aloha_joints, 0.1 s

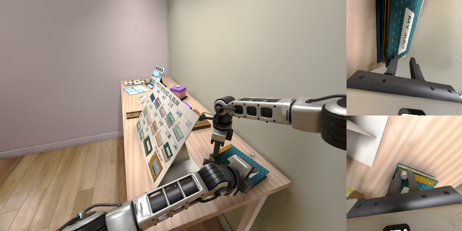R joints 93 30 -112 62 -78 73 -30, 565 -232 848, 0 0 -100, 87 -50 0, 19. L joints 47 -12 -73 70 -148 34 100, 432 -300 857, 35 -82 -46, 17 -42 89, 30. Torso joints 377. Base. Camera 130 -8 1276, 87 -8 -49, -9 -100 0
[0.813, -0.210, -1.270, 1.228, -2.590, 0.591, 1.748, 0.27, 1.619, 0.523, -1.952, 1.091, -1.359, 1.278, -0.523, 0.17, 0.377, 0.000, 0.000, 0.000]

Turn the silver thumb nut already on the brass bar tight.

[0.815, -0.210, -1.273, 1.222, -2.583, 0.596, 1.746, 0.28, 1.635, 0.516, -1.983, 1.085, -1.332, 1.266, -0.050, 0.00, 0.376, 0.000, 0.000, 0.000]
